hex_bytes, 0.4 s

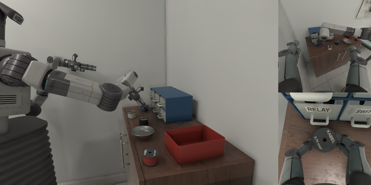R 16 346 1101, 54 83 15, 28 -1 -96, 45, tips 0 -32 145, 12 31 146, -12 30 146. L -356 58 1125, 94 27 -23, -24 1 -97, 126, tips 0 75 145, 12 -74 147, -12 -74 147. Camera 376, -1 21 98, 100 5 0

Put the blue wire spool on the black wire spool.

84489063181F80A7F1C408008197FC8007E47FF8007D57FD800800800800800800000800800800800800800800800800
